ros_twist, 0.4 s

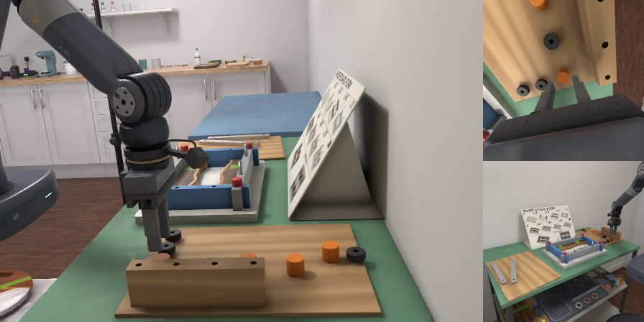R 515 -171 73, 0 0 -100, 1 -100 0, 37. Base. Camera 736 -790 379, -12 95 -28, 99 11 -7

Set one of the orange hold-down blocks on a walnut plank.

twist: {linear: {x: -0.001, y: 0.003, z: -0.043}, angular: {x: 0.00, y: 0.00, z: 0.00}}
gripper: {position: 0.037}
cmd_vel: {linear: {x: 0.000, y: 0.000}, angular: {z: 0.000}}
